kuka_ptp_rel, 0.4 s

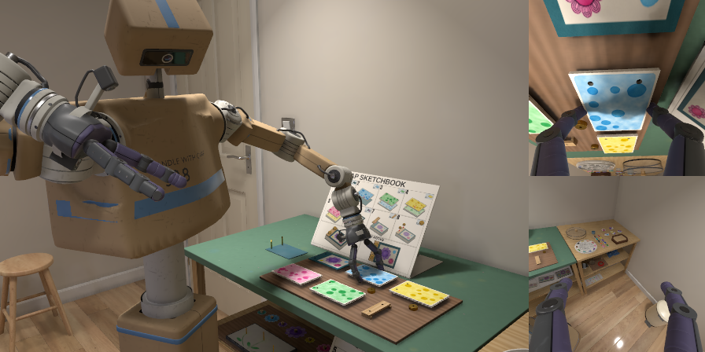R joints 74 125 -38 139 -44 22 -161, 319 -412 481, 80 28 -53, 40 -91 13, 126, tips 0 -74 146, 0 74 147. L joints 42 66 -69 82 -40 -4 -23, 414 449 26, 37 -20 -91, 47 88 0, 85, tips 0 50 146, 0 -51 147. Torso joints 581. Base. Camera 638 -857 597, -39 90 -20, 92 39 -3

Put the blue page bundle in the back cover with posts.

R: PTP_REL {A1 0.06, A2 0.06, A3 -0.03, A4 0.03, A5 0.01, A6 0.04, A7 0.00}
L: PTP_REL {A1 0.17, A2 6.42, A3 1.63, A4 8.10, A5 -2.20, A6 -0.15, A7 3.13}
L: GRIP(69.9)
